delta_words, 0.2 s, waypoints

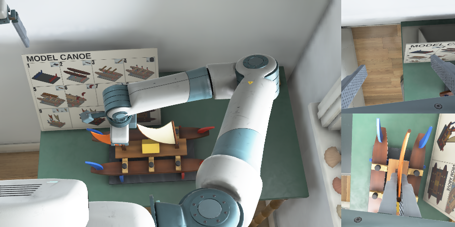R -147 1175 449, -8 100 0, -4 -1 100, 6. L -480 1003 670, 0 100 0, 99 0 15, 128. Base. Camera 1362, 0 91 41, 100 0 0

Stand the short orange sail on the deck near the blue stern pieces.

R right 2 down 8 tipaway 0 close 6 L right 0 B500500500
